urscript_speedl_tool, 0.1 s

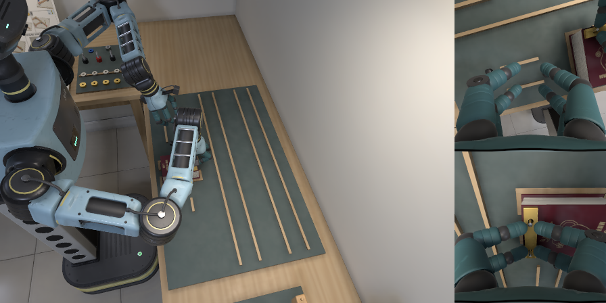R -76 857 557, 0 100 0, -97 0 -23, 6, tips 19 -11 109, 19 12 109, -19 12 109, -19 -11 109. L -162 796 702, 37 93 -1, -4 0 -100, 25, tips 19 21 131, 19 -21 131, -19 -21 131, -19 21 131. Base. Camera 1711, 4 82 58, 100 -5 0

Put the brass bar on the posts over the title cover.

speedl(in_tool([0.000, 0.000, 0.000, 0.00, 0.00, 0.00]), a=5) # right
rq_move(210) # right
set_thumb([0.000, -0.032, 0.002]) # right
set_index([0.000, 0.033, -0.002]) # right
set_middle([0.000, 0.042, -0.002]) # right
set_ring([0.000, -0.042, 0.002]) # right
speedl(in_tool([0.000, 0.000, 0.000, 0.00, 0.00, 0.00]), a=5) # left
rq_move(197) # left
set_thumb([0.000, 0.000, 0.000]) # left
set_index([0.000, 0.000, 0.000]) # left
set_middle([0.000, 0.000, 0.000]) # left
set_ring([0.000, 0.000, 0.000]) # left
set_base([0.000, 0.000, 0.00])
